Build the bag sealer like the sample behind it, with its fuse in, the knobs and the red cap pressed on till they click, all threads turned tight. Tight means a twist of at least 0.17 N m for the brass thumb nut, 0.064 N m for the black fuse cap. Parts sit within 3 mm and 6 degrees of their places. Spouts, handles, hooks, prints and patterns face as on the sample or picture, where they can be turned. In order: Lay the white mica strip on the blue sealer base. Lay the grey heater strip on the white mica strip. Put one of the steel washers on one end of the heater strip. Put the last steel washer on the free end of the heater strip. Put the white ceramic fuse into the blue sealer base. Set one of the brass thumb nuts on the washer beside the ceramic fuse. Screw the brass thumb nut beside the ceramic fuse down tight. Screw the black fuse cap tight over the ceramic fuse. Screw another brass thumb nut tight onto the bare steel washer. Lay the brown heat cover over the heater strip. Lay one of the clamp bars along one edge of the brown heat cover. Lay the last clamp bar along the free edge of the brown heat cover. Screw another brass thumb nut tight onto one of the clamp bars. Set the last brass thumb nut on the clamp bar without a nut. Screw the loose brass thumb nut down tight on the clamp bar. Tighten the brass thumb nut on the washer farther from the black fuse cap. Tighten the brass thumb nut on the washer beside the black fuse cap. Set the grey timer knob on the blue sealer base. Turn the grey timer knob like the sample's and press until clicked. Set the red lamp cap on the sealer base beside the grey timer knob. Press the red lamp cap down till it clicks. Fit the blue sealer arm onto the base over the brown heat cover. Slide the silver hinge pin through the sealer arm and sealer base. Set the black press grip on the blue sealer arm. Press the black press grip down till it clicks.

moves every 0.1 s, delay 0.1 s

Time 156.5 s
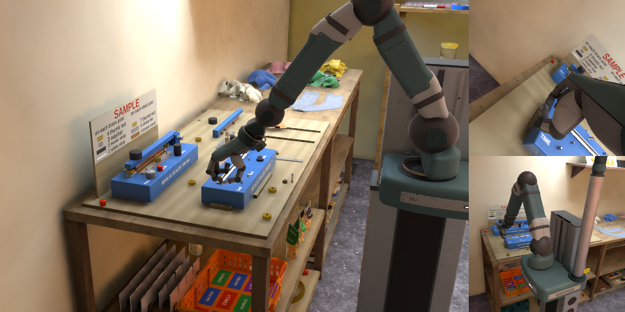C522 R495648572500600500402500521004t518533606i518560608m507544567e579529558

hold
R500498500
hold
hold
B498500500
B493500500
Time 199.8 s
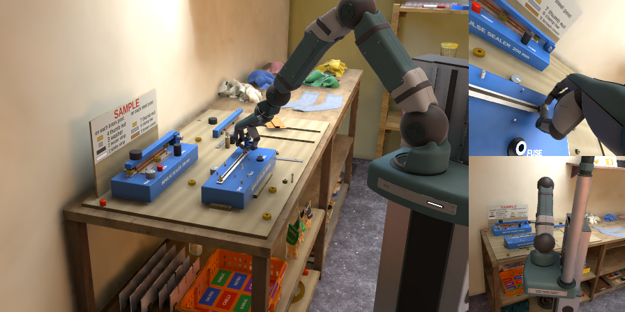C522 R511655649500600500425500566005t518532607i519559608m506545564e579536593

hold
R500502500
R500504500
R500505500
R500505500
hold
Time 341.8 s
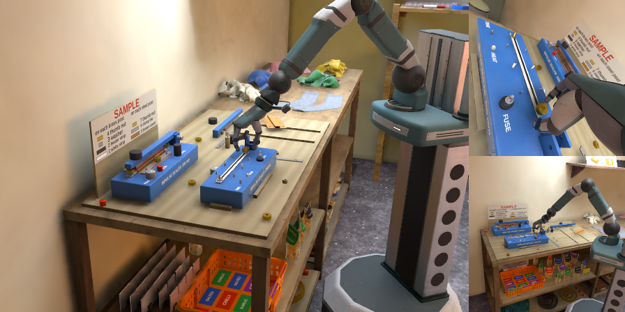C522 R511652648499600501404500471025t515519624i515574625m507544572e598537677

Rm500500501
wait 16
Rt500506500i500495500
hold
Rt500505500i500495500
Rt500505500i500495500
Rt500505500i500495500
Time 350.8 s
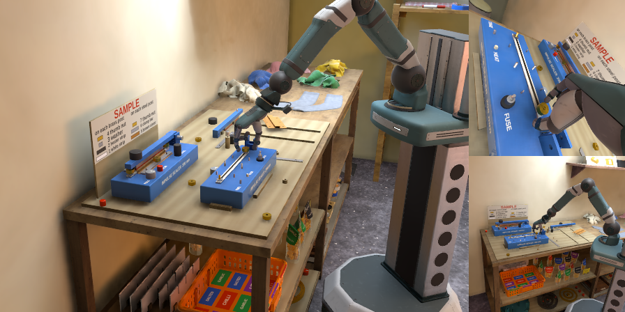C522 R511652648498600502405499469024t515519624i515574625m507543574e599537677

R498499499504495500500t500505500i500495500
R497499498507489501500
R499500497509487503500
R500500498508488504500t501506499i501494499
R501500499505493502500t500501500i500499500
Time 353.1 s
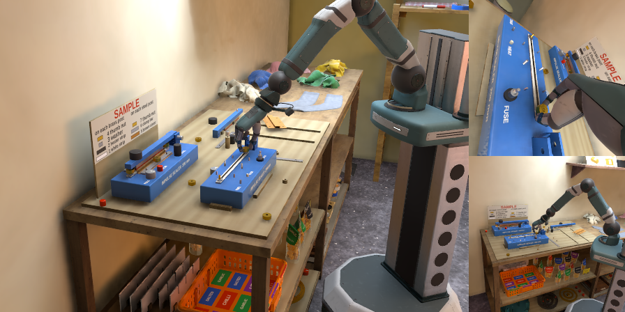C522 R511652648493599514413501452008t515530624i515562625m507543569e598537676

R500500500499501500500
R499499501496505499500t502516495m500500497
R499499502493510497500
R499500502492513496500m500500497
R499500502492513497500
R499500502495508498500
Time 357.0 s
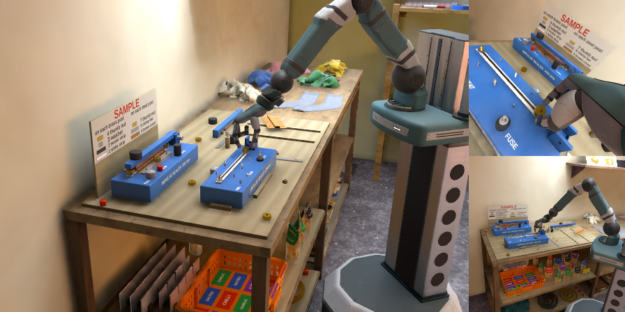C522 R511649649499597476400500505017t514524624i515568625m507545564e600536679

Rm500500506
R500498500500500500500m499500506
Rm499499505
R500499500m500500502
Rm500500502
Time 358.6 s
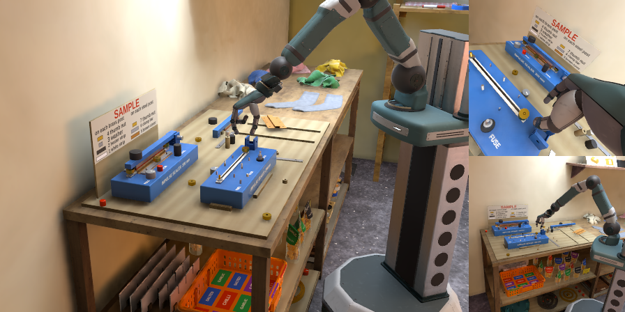C522 R509640658498598479400500507021t515521624i515572625m506544574e604532682

R491502550506503500500
R491504551506502500500
R491505552506502500500
R491505552505503499500
R491505552505503499500
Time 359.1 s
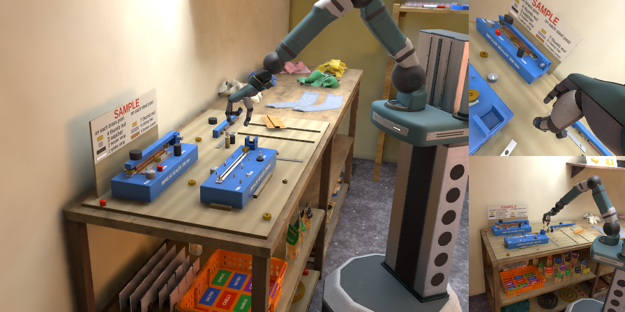C522 R504641684498599489401499512021t515521624i515572625m506544574e602532691

R491507551506502499500
R491510550506502499500
R492518547505502499500
R494525540504502499500
R496528525
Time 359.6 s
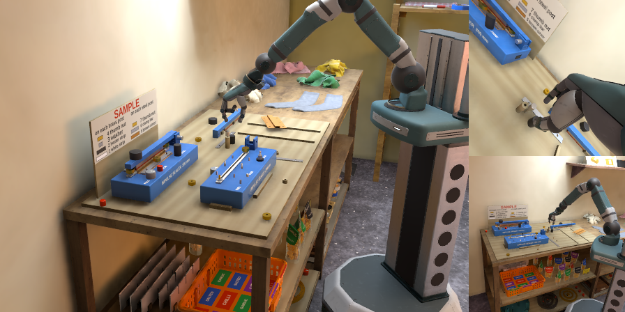C522 R500648709500600498401500516021t515521624i515572625m506544574e597537699

R499526512
R500516504501500501500
hold
hold
hold
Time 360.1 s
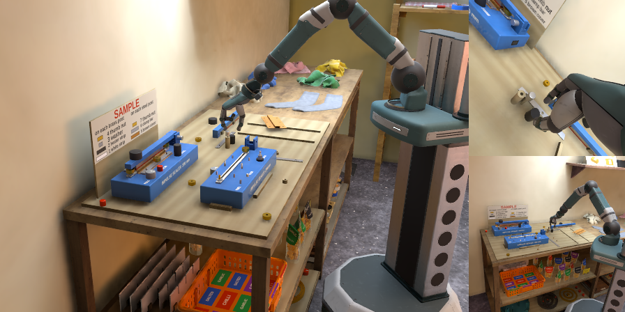C522 R499657714500600500401500517021t515521624i515572625m506544574e591543703

R500500500
hold
hold
R500500501
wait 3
R500510500
R499519500
R499521500
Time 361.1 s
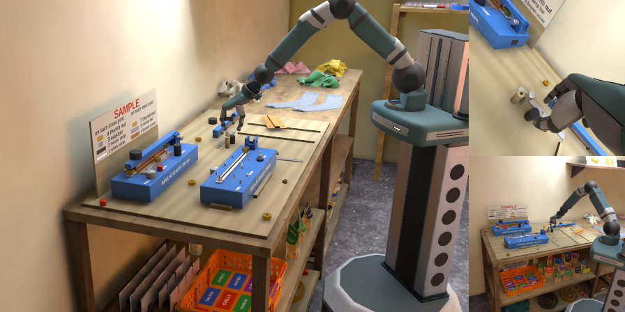C522 R499658714500600500401500517021t515521624i515572625m506544574e590543703

R500517500
R501512499
R500508500
hold
R500501500
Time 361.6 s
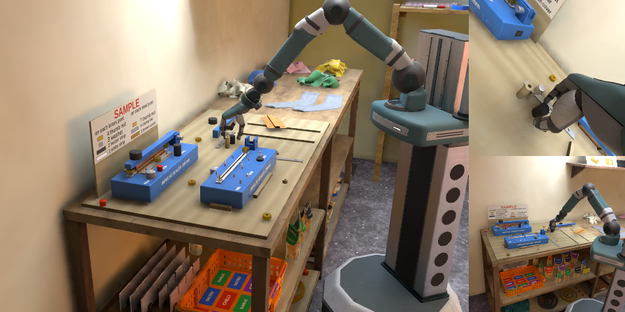C522 R499666714500600500401500517021t515521624i515572625m506544574e587548703

hold
Rt500505500i500496500
hold
Rt500505500i500496500
Rt500504500i500496500
Rt500504500i500496500
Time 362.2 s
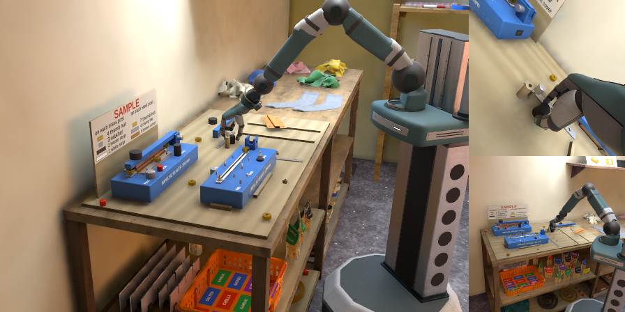C522 R499666714500600500401500517015t515526624i515569625m506544574e586548703

Rt500504500i500496500
Rt500500499i499500500
Rt500504499i500496499m500500499
Rt501508498i501492498m500500497
Rt501510497i502490497
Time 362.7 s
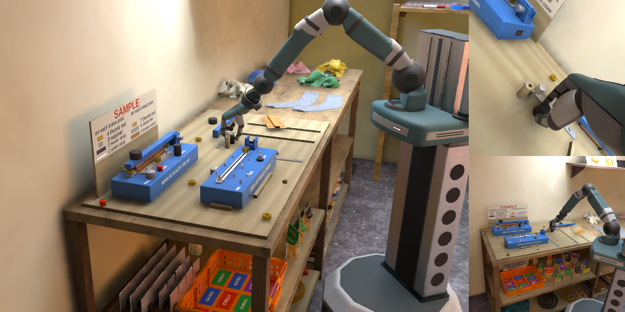C522 R499666714500600500401500517011t515529624i515566625m506544574e586548703

Rt501509498m500500497
Rt501509498i501491498m500500497
Rm500500497
Rt501510498m500500497
Rm500500497
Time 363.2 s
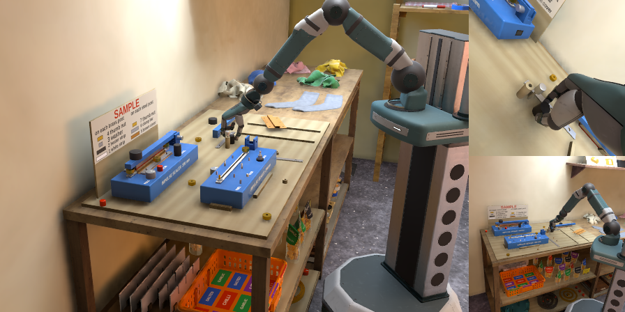C522 R499666714500600500401500517009t515530624i516565625m506544569e586548703

hold
Ri501490497m500500497
R500493500
R500479500
R501463498500499500500m500501498
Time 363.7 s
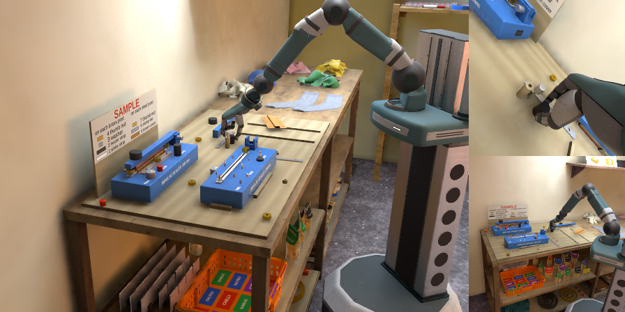C522 R499666714500600500401500517009t515530624i515565625m506544565e587548703

R502453494
R505451484500497499500
R508457472500495499500
R511468462500493500500
R513480454500491500500
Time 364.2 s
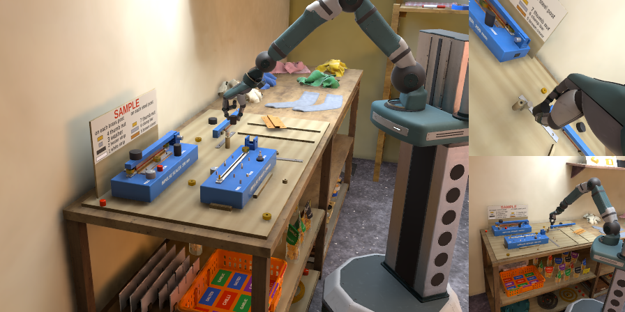C522 R501643708500600500401500512010t515530624i515564625m506545563e599536699

R515490449500490499500
R515496446500490499500
R515497446499490500500
R515497445499490500500
R516498445500489500500
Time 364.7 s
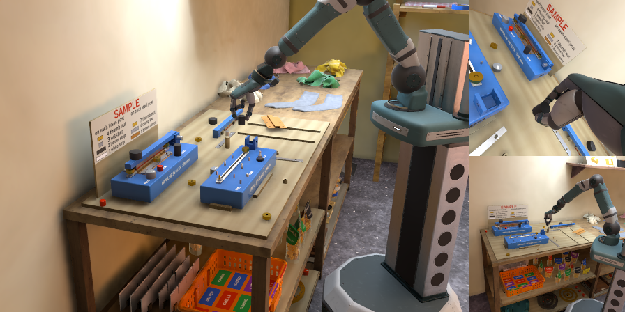C522 R508637682500600500400500495010t515530624i515564625m506545563e606530691

R515498445500489500500
R516498445500489499500
R516498445500489499500
R515500446500489500500
R515503448499490500500
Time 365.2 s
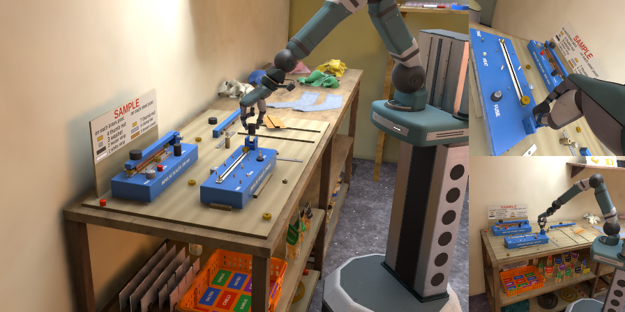C522 R517636654501600501403501475010t515530624i515564625m506545563e610528682

R513510456499492500500
R509518470500494500500
R504517484
R502509493
hold
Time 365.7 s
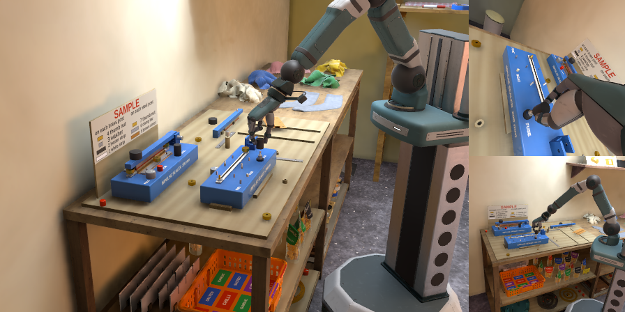C522 R522642636501600501408501462010t515530624i515564625m506545563e608531675

R501500499500500500500
R500500500
R500502500t500510497
R500504500
R500507500
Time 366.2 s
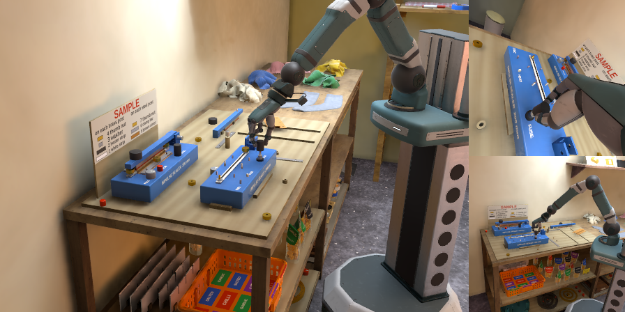C522 R522643635500600500408501462010t515530624i515564625m506545563e608531675

R500508500
R500508500
R500507500
R500507500
R500508501
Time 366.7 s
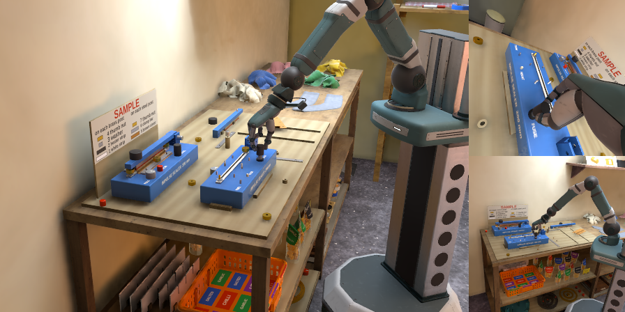C522 R522647635501600500408501462010t514530624i515564625m506545563e606533674

R500506501
R500503500
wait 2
Rt501507498i501493498
Rt500503500i500498500
Rt500499500i500501500
Rt500498500i500502500
hold
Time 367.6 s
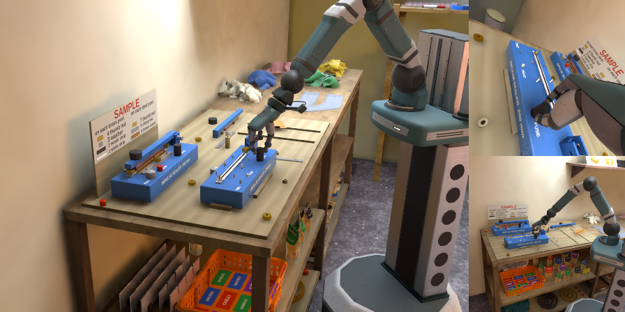C522 R522649635500600500408501462012t514528624i515566625m506545563e605534673

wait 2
R499500500500500501500
R500500498
R508501494500499500500i500499500
R515500492500498500500
R509500498m500500501
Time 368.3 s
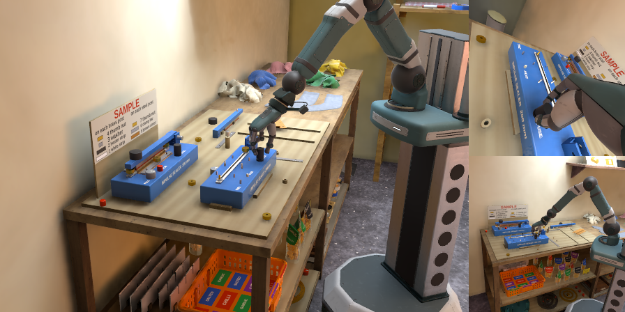C522 R524649634500600500408500461014t514527624i515567625m506545563e605533673

R499500505500501500500
R494501510500503500500i500496499
R494500514500503500500
R497500516500503500500i500494499
R498500515500503500500i501493499
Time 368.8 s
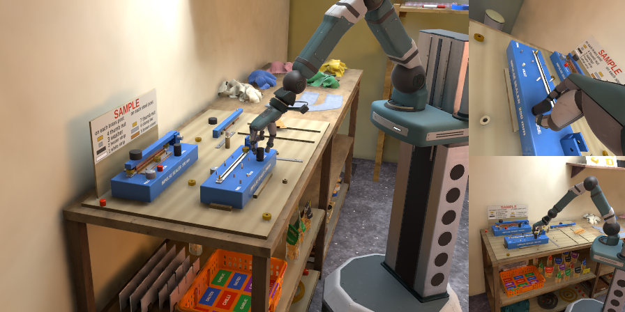C522 R523649637499600500407499463015t514527624i514570626m506545564e605533674

R489500505i501493499
R480500494
R486501489500499500500i500499500m500500502
R500500490500498500500t501499500i500503500m500499505
R507499489500497500500
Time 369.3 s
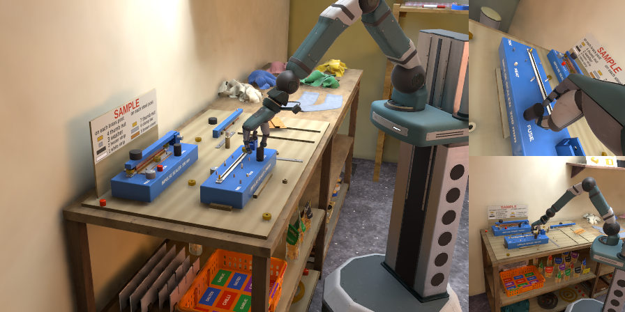C522 R518650637500600500407500464014t511525624i515564625m506545565e602535674

R506500486500497500500t505502500m500499503
R502500485500497500500t506504500m500500502
R501500487t507507499
R510500496t505509499
R520500506t502508499
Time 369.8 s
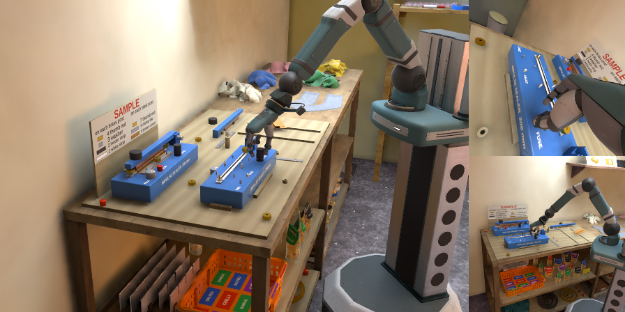C522 R521650631500600500408500460016t517524625i515567625m506544569e603535671

R514499510t499502500m500500502
R501499511500502500500t498499500
R493501511500503500500t498498500i500500501m500500502
R494501514500503500500t498498500i499499500m500500502
R497500516500503500500i499497500
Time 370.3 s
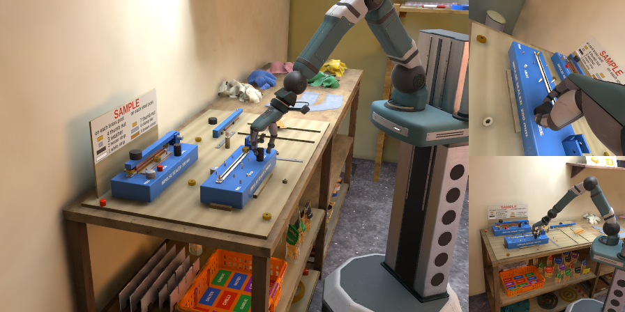C522 R524649635499600500407499462014t516527624i515570626m507543572e606533673

R498500514
R488500504i500495499
R479500495i500496499
R486500490i500499500m500500501
R500500489500498500500i500501500
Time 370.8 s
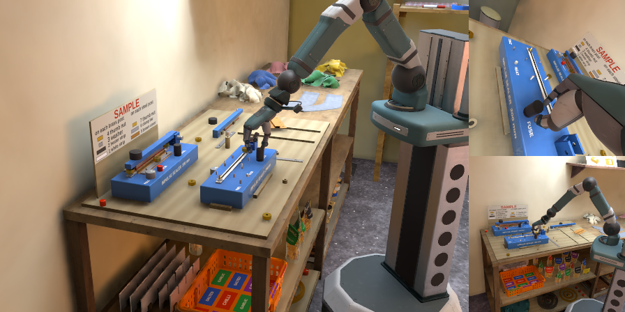C522 R518650638500600500407500464014t514526624i515566625m507543573e603534674

R507499488500497500500t502501500
R506500486500497500500
R502500485t506504500
R501499487499498500500t506507499
R511499496t504509499
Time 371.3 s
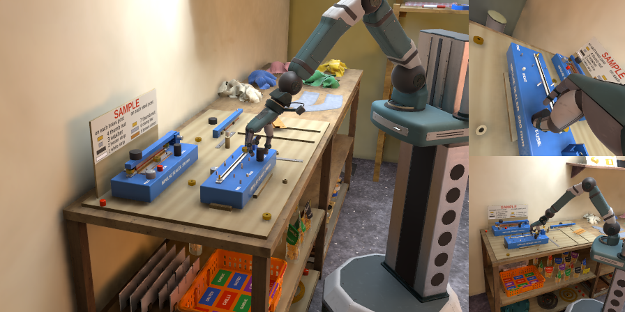C522 R520650632500600500408500461020t515521625i515567625m507543573e603535672

R521500506t502508499
R514500510500500501500t500503500
R500500511500502500500t498499500
R493501512500503499500m500500501
R494501514500503499500
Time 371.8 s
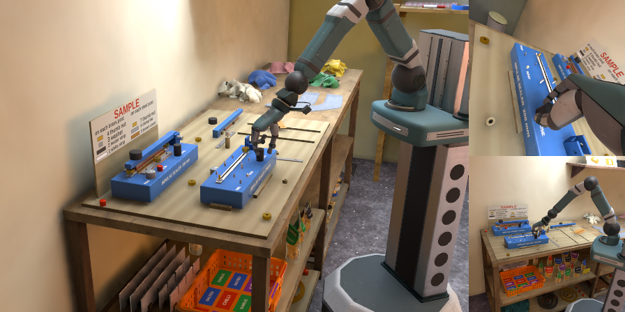C522 R524649634500600500408499461013t516528624i515569625m507543574e606533673

R497500516500503500500t499499500i500497500
R498500513i500495499
R488500504500501500500
R479500495i501496499
R486500490500499500500i500499500
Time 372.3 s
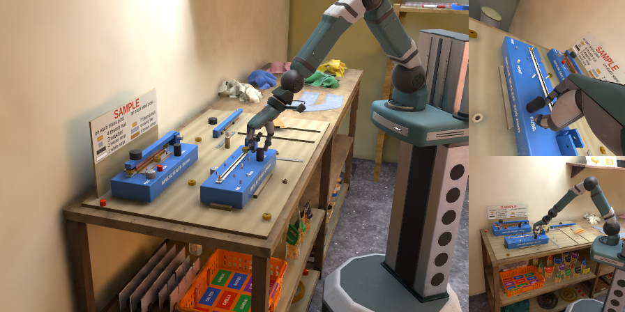C522 R520649639500600500406500465013t515527624i515567625m507543574e605533675

R500500489500498500500i500501500
R507499488500497500500t502501500
R506500486500497500500
R502500485t506504500
R501500487499498501500t507507500
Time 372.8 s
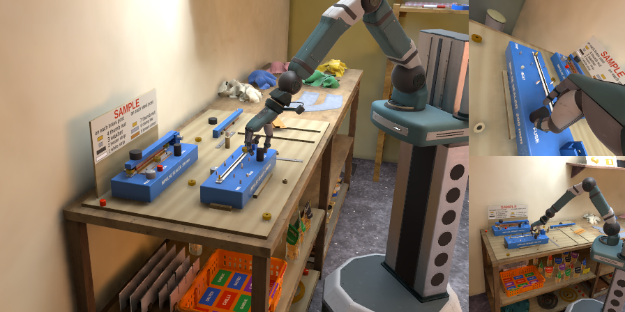C522 R520650633500600500408500461020t512520625i515567625m507543574e603535672

R511500496t505509499
R521500506500499500500t502508499
R514499510500501500500t499503500
R500499510500502500500t498499500
R493501511500503499500
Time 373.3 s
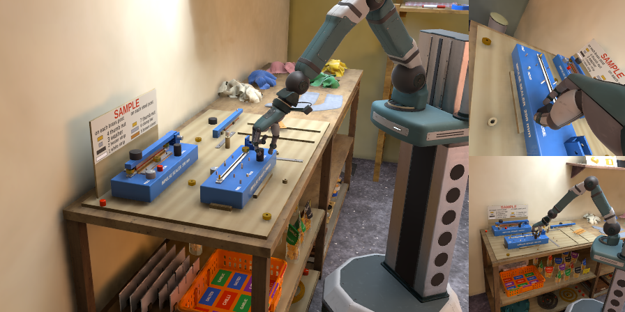C522 R525649634499600500408499460012t517529624i515568625m507543574e606533673

R494501514500503499500t498498500
R497500516500503500500i500497500
R500500515500502500500i500496500
R501500509i500495500
hold
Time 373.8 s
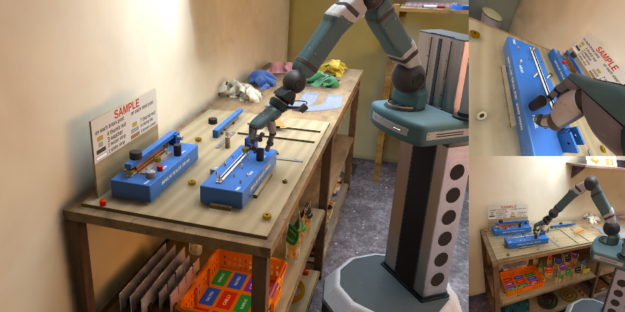C522 R523649640500600500407499465014t515527624i515569626m507543574e606532675

R500500501500500500500i500496500
R500500500
R498500499
R488500495i500499499
R479500490i500500499
R486500489500499499500i500502500
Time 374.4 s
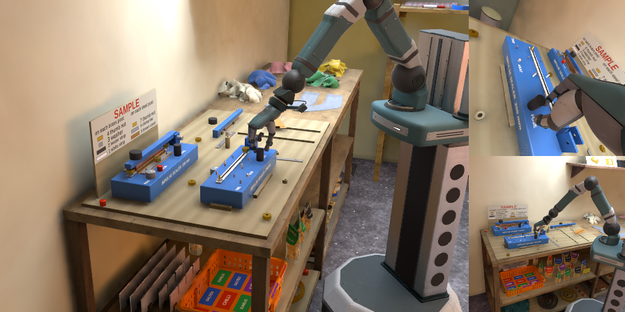C522 R522649639500600500406500465012t515527624i515565625m507543574e605533675

R500500490500498500500
R507499489500497501500
R506500486500497500500t504503500i500501500
R502500485500498500500t506505499i500501500
R501500487499498500500
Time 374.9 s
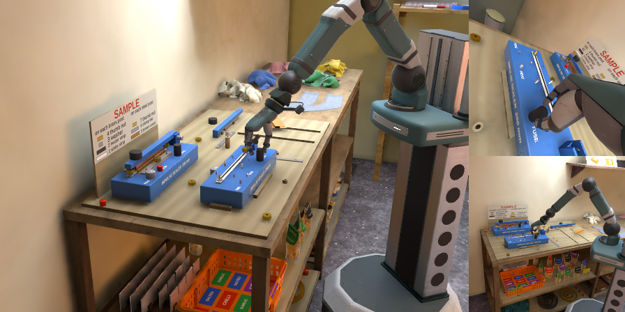C522 R520650634500600500408500461019t511521625i515566625m507543574e603535672

R511499496t504510498
R520499506t502508499
R514499510500501500500t500503500
R501500511500502500500t498498501
R493501511500502500500
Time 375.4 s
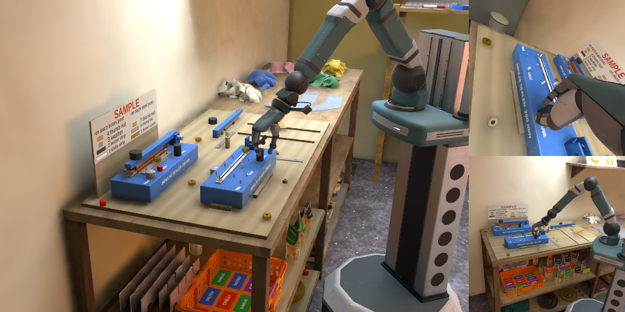C522 R526649633500600500408500460011t518529624i515567625m507543574e606533673

R493501514500503500500
R496500517500503500500
R497500516500503500500i499496499
R489500505i499495499
R480500494
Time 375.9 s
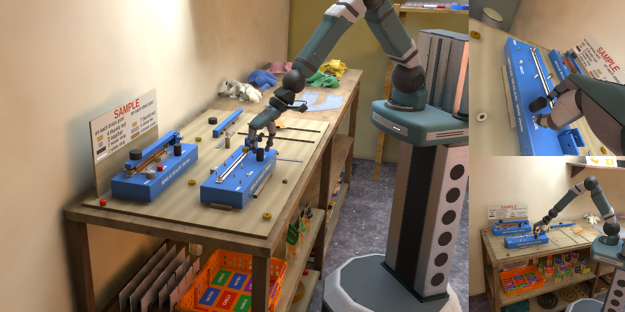C522 R523649639500600500407500464014t516527625i515569626m507543574e605533675

R486501490500499499500i501500500
R500500490500498500500i500501500
R506499489500497501500
R506500486500497500500
R503500485500497500500t506504499
